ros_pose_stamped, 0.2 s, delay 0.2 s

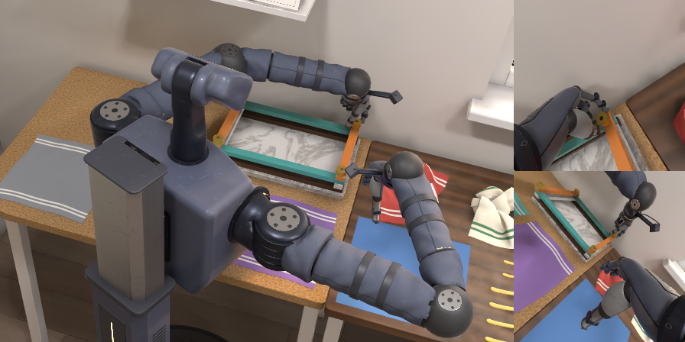R 405 -245 932, 0 0 -100, 74 67 0, 96, tips 15 -12 123, 21 106 124, 4 106 125, -13 107 122, -28 104 102. L 682 -28 871, 0 0 -100, -92 -39 0, 6, tips -2 -32 124, 31 -61 125, 7 -45 70, -10 -41 62, -22 -41 56. Base. Camera -755 -732 2144, 59 42 -69, 63 -77 8
right_pose: {position: {x: 0.4053, y: -0.2447, z: 0.9315}, orientation: {x: -0.408, y: -0.913, z: 0.000, w: 0.001}}
right_gripper: {position: 0.0960}
right_thumb: {thumb_x: 0.0150, thumb_y: -0.0120, thumb_z: 0.1231}
right_index: {index_x: 0.0211, index_y: 0.1056, index_z: 0.1242}
right_middle: {middle_x: 0.0040, middle_y: 0.1063, middle_z: 0.1253}
right_ring: {ring_x: -0.0125, ring_y: 0.1067, ring_z: 0.1216}
right_little: {little_x: -0.0281, little_y: 0.1044, little_z: 0.1022}
left_pose: {position: {x: 0.6821, y: -0.0279, z: 0.8708}, orientation: {x: 0.834, y: -0.552, z: -0.001, w: 0.000}}
left_gripper: {position: 0.0062}
left_thumb: {thumb_x: -0.0017, thumb_y: -0.0318, thumb_z: 0.1241}
left_index: {index_x: 0.0307, index_y: -0.0615, index_z: 0.1250}
left_middle: {middle_x: 0.0068, middle_y: -0.0446, middle_z: 0.0695}
left_ring: {ring_x: -0.0099, ring_y: -0.0413, ring_z: 0.0620}
left_little: {little_x: -0.0220, little_y: -0.0411, little_z: 0.0561}
base: {forward: 0.0000, left: 0.0000, turn_left: 0.000}

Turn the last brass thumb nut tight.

right_pose: {position: {x: 0.4051, y: -0.2446, z: 0.9317}, orientation: {x: -0.408, y: -0.913, z: 0.000, w: 0.000}}
left_pose: {position: {x: 0.6822, y: -0.0282, z: 0.8707}, orientation: {x: 0.834, y: -0.552, z: 0.000, w: 0.000}}
left_gripper: {position: 0.0135}
left_thumb: {thumb_x: 0.0155, thumb_y: -0.0294, thumb_z: 0.1227}
left_index: {index_x: 0.0160, index_y: -0.0634, index_z: 0.1237}
left_middle: {middle_x: 0.0068, middle_y: -0.0446, middle_z: 0.0692}
left_ring: {ring_x: -0.0099, ring_y: -0.0413, ring_z: 0.0612}
left_little: {little_x: -0.0216, little_y: -0.0411, little_z: 0.0557}
